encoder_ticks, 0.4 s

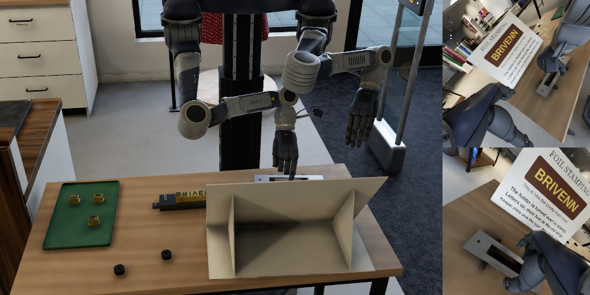R joints -10 55 -93 95 20 -103 107, 348 102 43, 0 0 -100, 100 -10 0, 45, tips 15 6 124, 15 88 126, 6 44 74, -10 40 66, -21 39 59. L joints -17 86 99 130 -58 -115 -139, 318 302 162, 0 0 -100, -86 50 0, 96, tips 15 12 123, 21 -106 124, 4 -106 125, -13 -107 122, -28 -104 102. Torso joints 638. Base. Camera 1561 -200 927, -84 6 -54, 8 100 -1
1936,2673,993,3125,2270,879,3263,45,15,6,124,15,88,126,6,44,74,-10,40,66,-21,39,59,1857,3031,3179,3522,1389,744,461,96,15,12,123,21,-106,124,4,-106,125,-13,-107,122,-28,-104,102,638,0,0,2048

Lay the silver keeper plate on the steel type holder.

1937,2662,984,3111,2259,894,3265,44,15,6,124,15,87,125,6,43,74,-10,40,66,-21,39,60,1857,3031,3179,3522,1389,744,462,96,15,12,123,21,-106,124,4,-106,125,-13,-107,122,-28,-104,102,638,0,0,2048
